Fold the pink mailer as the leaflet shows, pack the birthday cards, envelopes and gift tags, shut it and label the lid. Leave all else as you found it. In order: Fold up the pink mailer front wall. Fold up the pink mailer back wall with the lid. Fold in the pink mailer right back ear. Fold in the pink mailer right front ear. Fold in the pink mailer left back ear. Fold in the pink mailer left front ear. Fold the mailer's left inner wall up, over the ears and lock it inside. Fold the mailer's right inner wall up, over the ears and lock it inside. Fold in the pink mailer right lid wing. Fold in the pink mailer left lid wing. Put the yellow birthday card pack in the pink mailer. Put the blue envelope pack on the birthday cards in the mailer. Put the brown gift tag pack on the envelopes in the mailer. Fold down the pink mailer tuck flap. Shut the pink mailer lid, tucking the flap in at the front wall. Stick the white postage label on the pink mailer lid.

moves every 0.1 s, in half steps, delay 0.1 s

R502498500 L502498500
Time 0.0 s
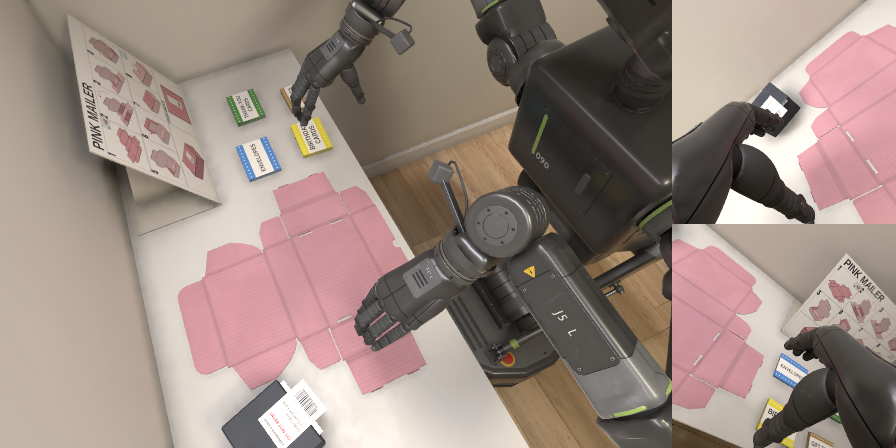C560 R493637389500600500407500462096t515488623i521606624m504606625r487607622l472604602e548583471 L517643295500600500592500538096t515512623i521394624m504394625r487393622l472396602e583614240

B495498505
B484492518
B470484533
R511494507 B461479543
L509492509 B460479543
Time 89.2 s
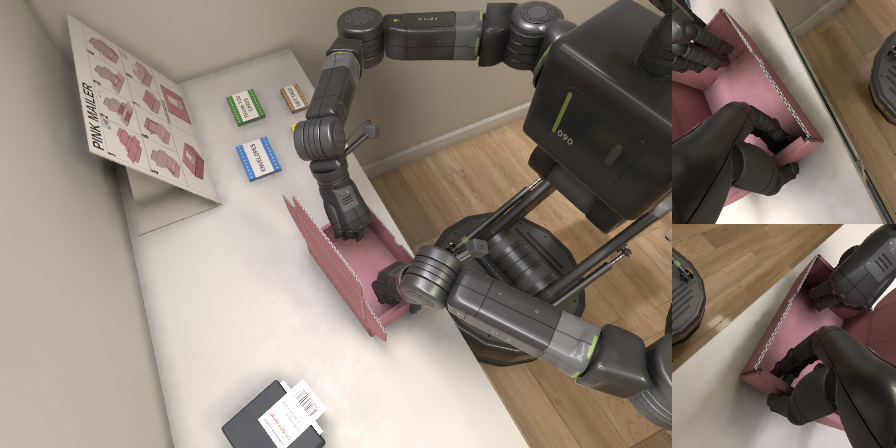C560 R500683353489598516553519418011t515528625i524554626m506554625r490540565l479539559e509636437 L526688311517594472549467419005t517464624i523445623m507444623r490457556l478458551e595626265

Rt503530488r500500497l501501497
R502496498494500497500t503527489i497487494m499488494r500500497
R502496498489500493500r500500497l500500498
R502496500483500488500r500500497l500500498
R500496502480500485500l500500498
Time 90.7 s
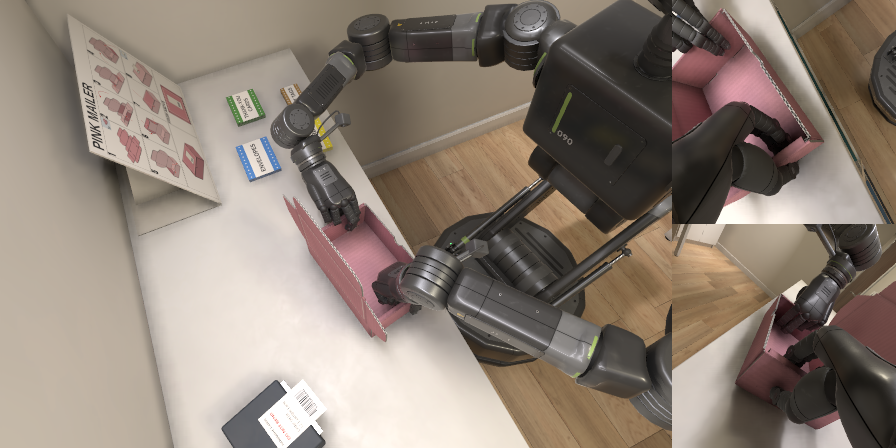C560 R499683354519592467551462423004t516535623i524553625m509553626r490543557l478542551e515649451 L526688311517594472549467419005t517465624i523445624m507444623r490457556l478458551e595626265

hold
R500502500
hold
hold
R500500498509500505500t503519494i498488495m504488493r500500499
R500498496521498513500t502515495i499489496m504490493
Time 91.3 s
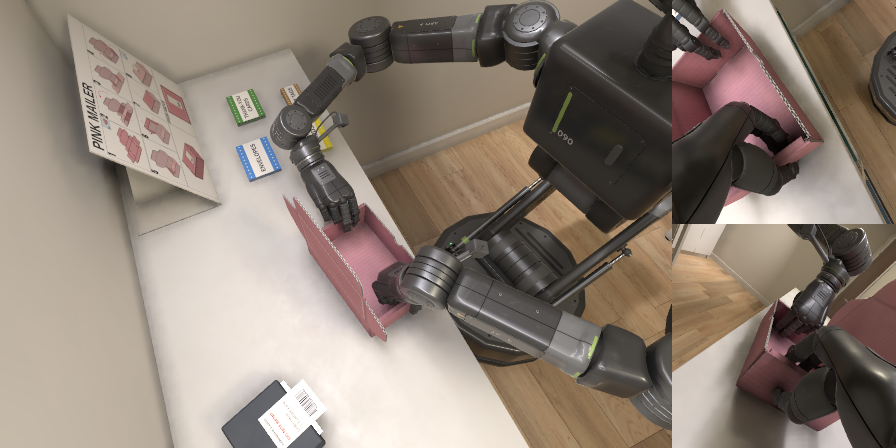C560 R499683355523591464550458424004t514535623i523554625m501553626r489543557l478542551e515651452 L526688311517594472549467419005t517465624i523445624m507444623r490457556l478458551e594626265

R501498494526498517500t501513497i499490497m504490494e486468482
R503498494526500517500t500511497i497488495m502488493
R505500495524500517500t500510497i497489495m500490494
R504504496524500517500t499510497i497490496
R504508496520500515500t499510497i498492497m499492496
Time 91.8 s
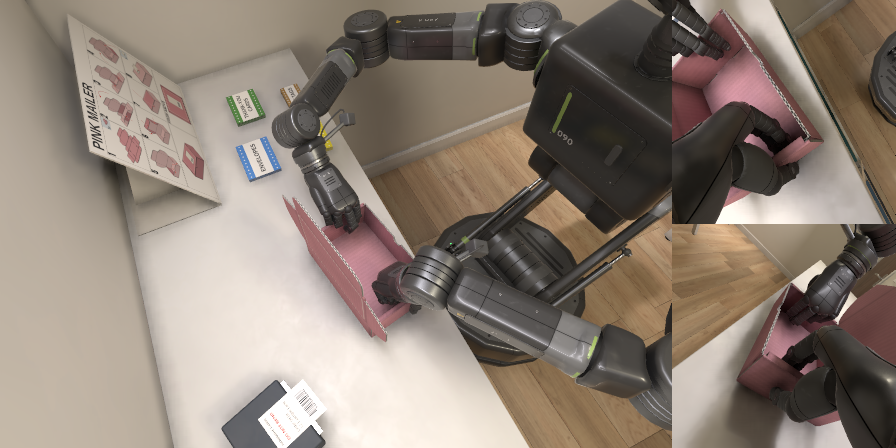C560 R499683354508599487555485418004t515534623i524553625m506553625r490543556l478542550e512643447 L526688311517594472549467419005t517464624i523445624m507444623r490457556l478458551e594626265

R502514498517500512500
R502520500513500508500
R502526500511500505500t499510497
R500530500507500505500
R500534502506500503500t502513496i499495497m499496498
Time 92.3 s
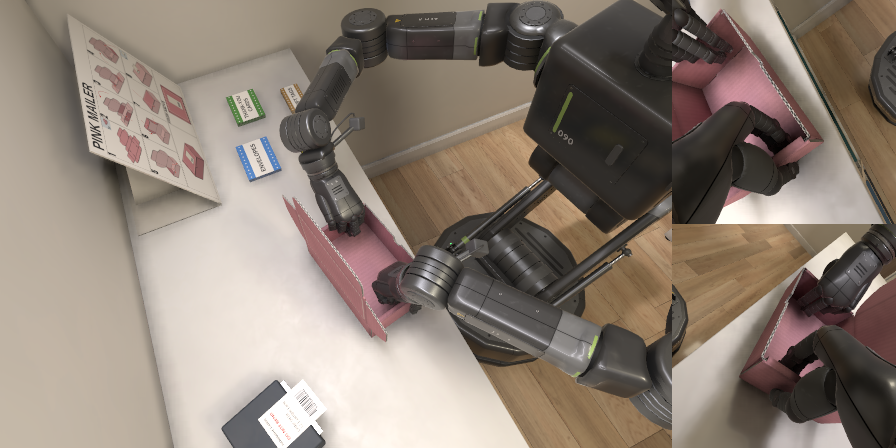C560 R499684353499600499555500417005t515532624i523552625m506552624r490544555l478542550e511641443 L526688311517594472549467419005t517464624i523445624m507444623r490457556l478458551e594626266

R500536504
R499538506
hold
R499536506
hold
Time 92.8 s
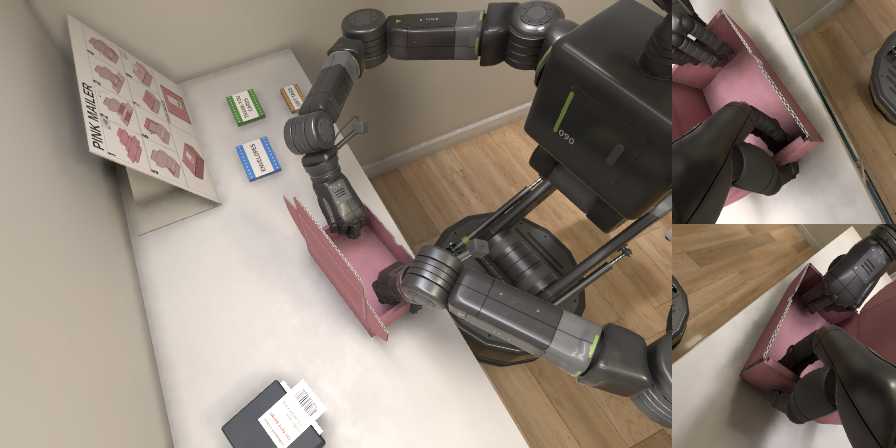C560 R499685353496600500556502417005t515532624i523551624m506551623r490543554l478542550e511641443 L527688311516594472549467419005t516464624i523445624m507444623r490457556l478458551e594626266

R499532506
R499516506
R499500506t501514496i499496499
R499498506e500492502
R500498504i499494498
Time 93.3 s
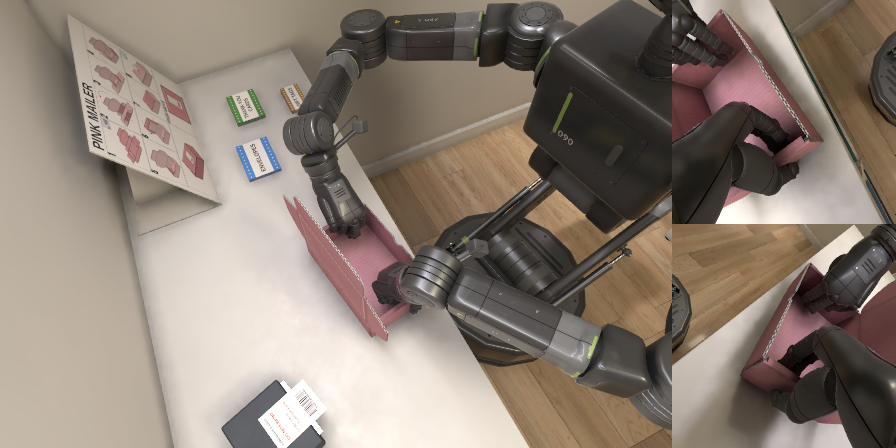C560 R499685353497600501556503417005t515533624i523553625m506553624r490544555l478542550e510641443 L526688311517594472549467419005t517464624i523445624m507444623r490457556l478458551e594626266

Rt502512497m500495498
hold
Rt501509497i499495498m500496498
R502498502502500500500t500503499i499498499m500499499
R502496502504500500500t500499500i500501500m500501500
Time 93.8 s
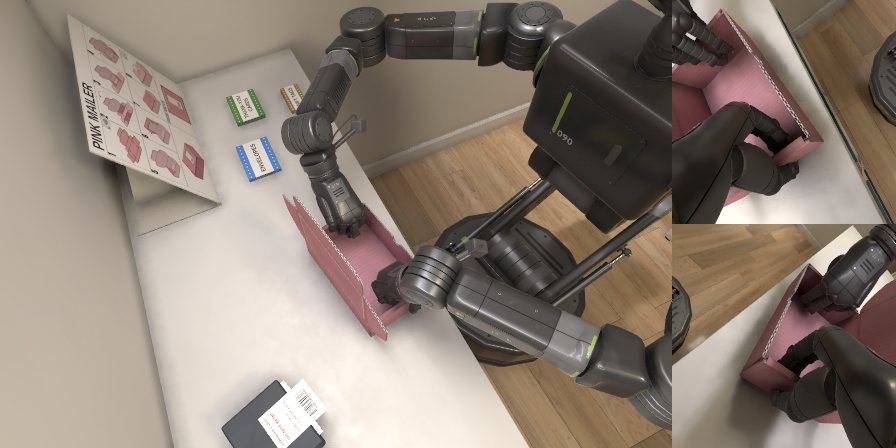C560 R498685354497600501555503417006t515532624i524553625m506553624r490544555l478542551e510639443 L526688311517594472549467419005t517464624i523445624m507444623r490457556l478458551e594626266

R502494500504500500500t500499500i500501500m500501500
R502492500504500500500t500498500i500501500m500501500
R502492498504500502500t500497500i500502500m500502500
R502494498504500502500t500494500i500508500m499507500r500500501l500499501
R502494498504500502500t500490500i501516500m500516500r500498504
